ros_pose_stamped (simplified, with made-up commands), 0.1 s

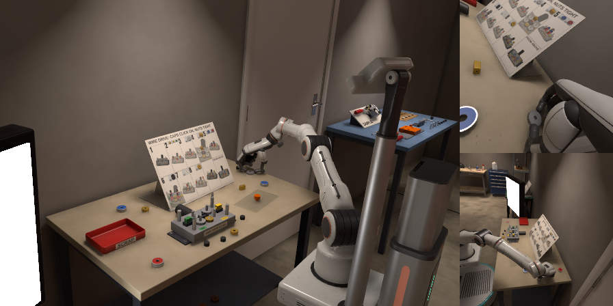R 702 -413 3, 6 3 -100, 86 50 6, 18, tips 24 38 155, 24 94 157, 8 62 105, -14 57 94, -30 56 84. Base. Camera -326 1218 794, 55 -77 -34, -80 -60 6
pose: {position: {x: 0.7024, y: -0.4134, z: 0.0029}, orientation: {x: 0.500, y: 0.865, z: 0.026, w: 0.019}}
gripper: {position: 0.0183}
thumb: {thumb_x: 0.0239, thumb_y: 0.0384, thumb_z: 0.1551}
index: {index_x: 0.0245, index_y: 0.0942, index_z: 0.1570}
middle: {middle_x: 0.0084, middle_y: 0.0618, middle_z: 0.1052}
ring: {ring_x: -0.0141, ring_y: 0.0571, ring_z: 0.0937}
little: {little_x: -0.0300, little_y: 0.0555, little_z: 0.0844}
base: {forward: 0.0000, left: 0.0000, turn_left: 0.000}

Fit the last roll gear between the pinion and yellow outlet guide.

pose: {position: {x: 0.7023, y: -0.4135, z: 0.0023}, orientation: {x: 0.500, y: 0.865, z: 0.026, w: 0.019}}
gripper: {position: 0.0156}
thumb: {thumb_x: 0.0239, thumb_y: 0.0404, thumb_z: 0.1531}
index: {index_x: 0.0245, index_y: 0.0912, index_z: 0.1549}
middle: {middle_x: 0.0084, middle_y: 0.0618, middle_z: 0.1032}
ring: {ring_x: -0.0141, ring_y: 0.0571, ring_z: 0.0917}
little: {little_x: -0.0300, little_y: 0.0555, little_z: 0.0824}
